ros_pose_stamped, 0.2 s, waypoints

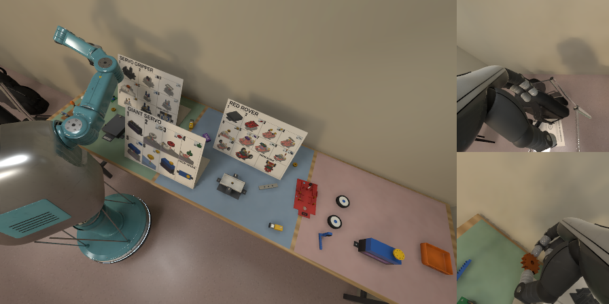R 666 -353 212, 2 1 -100, 58 -82 0, 17, tips 17 22 106, 18 63 109, 6 45 64. L 521 249 423, 0 0 -100, -100 0 0, 69, tips 15 -5 124, 24 -88 126, 7 -88 125. Base. Camera -529 -498 949, 42 -30 -86, -45 -89 9
right_pose: {position: {x: 0.6660, y: -0.3527, z: 0.2118}, orientation: {x: -0.953, y: -0.302, z: -0.008, w: 0.000}}
right_gripper: {position: 0.0166}
right_thumb: {thumb_x: 0.0169, thumb_y: 0.0223, thumb_z: 0.1064}
right_index: {index_x: 0.0181, index_y: 0.0631, index_z: 0.1086}
right_middle: {middle_x: 0.0063, middle_y: 0.0447, middle_z: 0.0644}
left_pose: {position: {x: 0.5207, y: 0.2490, z: 0.4226}, orientation: {x: -0.707, y: 0.708, z: 0.000, w: 0.001}}
left_gripper: {position: 0.0686}
left_thumb: {thumb_x: 0.0153, thumb_y: -0.0048, thumb_z: 0.1244}
left_index: {index_x: 0.0242, index_y: -0.0884, index_z: 0.1255}
left_middle: {middle_x: 0.0065, middle_y: -0.0884, middle_z: 0.1254}
base: {forward: 0.0000, left: 0.0000, turn_left: 0.000}

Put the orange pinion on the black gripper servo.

right_pose: {position: {x: 0.6169, y: -0.3354, z: 0.2798}, orientation: {x: -0.910, y: -0.415, z: -0.005, w: 0.001}}
right_gripper: {position: 0.0016}
right_thumb: {thumb_x: 0.0166, thumb_y: 0.0240, thumb_z: 0.1054}
right_index: {index_x: 0.0189, index_y: 0.0581, index_z: 0.1066}
right_middle: {middle_x: 0.0063, middle_y: 0.0447, middle_z: 0.0643}
left_pose: {position: {x: 0.5203, y: 0.2492, z: 0.4229}, orientation: {x: -0.707, y: 0.707, z: 0.000, w: 0.001}}
left_gripper: {position: 0.0695}
left_thumb: {thumb_x: 0.0153, thumb_y: -0.0044, thumb_z: 0.1243}
left_index: {index_x: 0.0241, index_y: -0.0887, index_z: 0.1253}
left_middle: {middle_x: 0.0065, middle_y: -0.0886, middle_z: 0.1254}
base: {forward: -0.0003, left: -0.0001, turn_left: 0.000}
